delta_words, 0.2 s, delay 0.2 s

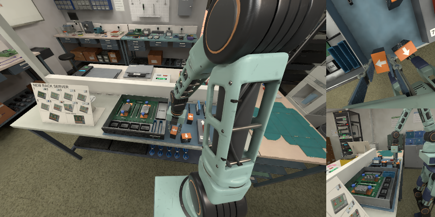R 71 600 370, 0 100 0, 95 0 -32, 37. Base. Head -1 47. Camera 698, 0 73 68, 100 0 0

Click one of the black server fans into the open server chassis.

R left 47 up 51 away 10 cw 9 close 10
